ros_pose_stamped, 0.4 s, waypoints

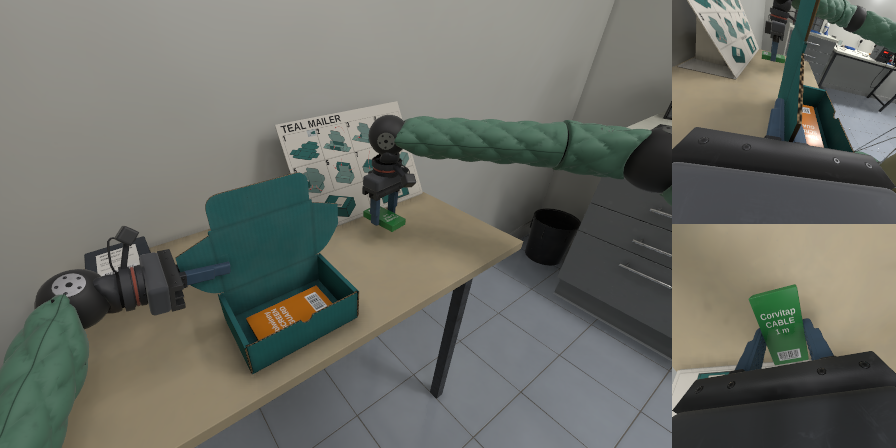R 949 -161 63, 0 0 -100, -16 99 0, 50. L 884 256 128, 3 -98 -17, -100 -3 0, 3. Base. Camera 385 313 504, 73 -43 -54, -52 -85 -2
right_pose: {position: {x: 0.9487, y: -0.1607, z: 0.0630}, orientation: {x: 0.081, y: -0.997, z: 0.000, w: 0.001}}
right_gripper: {position: 0.0501}
left_pose: {position: {x: 0.8844, y: 0.2559, z: 0.1277}, orientation: {x: 0.551, y: -0.531, z: 0.462, w: 0.449}}
left_gripper: {position: 0.0026}
base: {forward: 0.0000, left: 0.0000, turn_left: 0.000}

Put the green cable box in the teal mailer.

right_pose: {position: {x: 0.8800, y: -0.1148, z: 0.0933}, orientation: {x: -0.136, y: -0.991, z: 0.000, w: 0.000}}
right_gripper: {position: 0.0405}
left_pose: {position: {x: 0.8843, y: 0.2560, z: 0.1277}, orientation: {x: 0.551, y: -0.532, z: 0.462, w: 0.448}}
left_gripper: {position: 0.0000}
